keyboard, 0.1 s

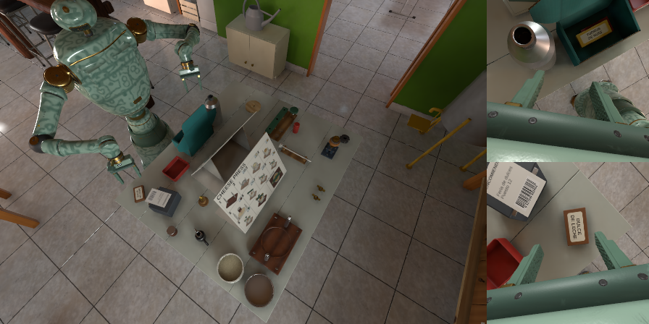R -617 1021 502, 16 92 -36, -91 0 -41, 79. L -322 916 1018, 11 91 -41, -97 0 -26, 69. Base. Camera 1156, -3 87 50, 100 4 0

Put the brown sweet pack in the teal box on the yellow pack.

R> a1 f12 s5 e1
